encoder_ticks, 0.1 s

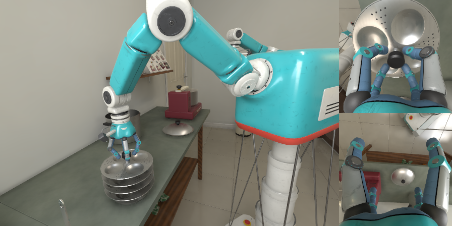R joints 92 36 -48 96 100 -115 -8, 409 -90 383, 0 0 -100, 0 100 0, 126, tips 0 -73 123, 72 0 123, 0 72 123, -72 0 123. L joints 29 128 -77 109 -57 44 62, 188 645 159, 1 -1 -100, 10 99 -1, 39, tips 0 26 123, 27 0 123, 0 -26 123, -26 0 123. Torso joints 485. Base. Camera -364 736 467, 86 -42 -29, -45 -89 -5
3096,2454,1503,3139,3187,738,1961,126,0,-73,123,72,0,123,0,72,123,-72,0,123,2379,3507,1166,3283,1403,2547,2748,39,0,26,123,27,0,123,0,-26,123,-26,0,123,485,0,0,2048

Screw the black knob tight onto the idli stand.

3096,2454,1503,3138,3187,738,1961,126,0,-73,123,72,0,123,0,72,123,-72,0,123,2330,3510,1203,3281,1426,2536,3077,39,0,26,123,27,0,123,0,-26,123,-26,0,123,485,0,0,2048
